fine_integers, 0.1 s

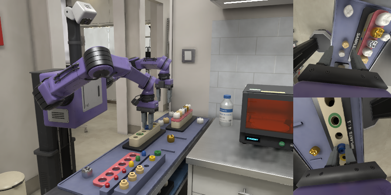R 407 14 71, 0 0 -100, -98 22 0, 23. L 427 289 139, 0 0 -100, 98 -18 0, 55. Base. Camera 716 -1052 445, -28 94 -21, 96 28 -1
40713,1410,7133,-19608,24514,14,2261,42735,28906,13855,24117,20111,-9,5500,0,0,0

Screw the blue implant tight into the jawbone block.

40724,1423,7021,-11457,29226,1,0,42757,28947,13825,24115,20109,-16,5500,-2,1,0
